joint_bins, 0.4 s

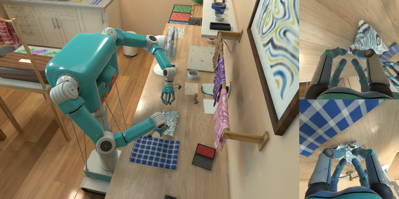R joints 33 17 -28 87 52 -88 -64, 463 -86 976, 2 46 -89, -22 87 44, 23, tips 0 -19 123, 17 0 123, 0 18 123, -18 0 123. L joints 54 48 -71 92 84 -55 -142, 462 156 972, 4 -42 -91, 98 -16 12, 23, tips 0 18 123, 18 0 123, 0 -18 123, -18 0 123. Torso joints 634. Base. Camera 582 -909 2011, -16 71 -69, 98 22 -1

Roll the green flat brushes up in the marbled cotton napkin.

130 120 146 94 146 140 128 49 128 128 128 128 128 128 128 128 128 128 128 128 114 117 145 92 167 134 107 47 128 128 128 128 128 128 128 128 128 128 128 128 128 128 128 128
